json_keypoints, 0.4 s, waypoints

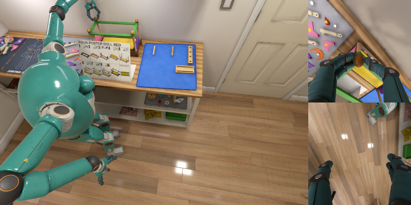R 112 -456 64, 1 1 -100, 64 77 1, 126, tips 0 -75 146, 12 74 147, -12 74 147. L 323 750 246, 1 -1 -100, 98 21 1, 21, tips 0 19 146, 12 -19 146, -12 -19 146. Base. Camera 365 -686 1024, 14 49 -86, 93 -36 -5
{"right": {"points": [111.2, -456.6, 184.1, 65.0, -511.5, 63.3, 159.0, -399.7, 65.0], "thumb": [0.0, -74.9, 145.6], "index": [11.5, 73.7, 146.7], "middle": [-11.5, 73.7, 146.7]}, "left": {"points": [321.8, 750.5, 365.6, 342.7, 753.9, 245.8, 302.8, 745.3, 245.5], "thumb": [0.0, 19.0, 145.5], "index": [11.5, -19.3, 146.0], "middle": [-11.5, -18.6, 146.1]}, "base": [0.0, 0.0, 0.000]}

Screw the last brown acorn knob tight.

{"right": {"points": [111.1, -456.6, 184.2, 65.0, -511.5, 63.4, 158.9, -399.6, 65.0], "index": [11.5, 73.6, 146.8], "middle": [-11.5, 73.6, 146.8]}, "left": {"points": [320.4, 751.1, 366.1, 329.7, 771.7, 246.0, 312.0, 729.1, 246.2], "thumb": [0.0, 21.4, 144.5], "index": [11.5, -22.2, 146.0], "middle": [-11.5, -20.6, 146.0]}, "base": [0.1, -0.2, 0.000]}
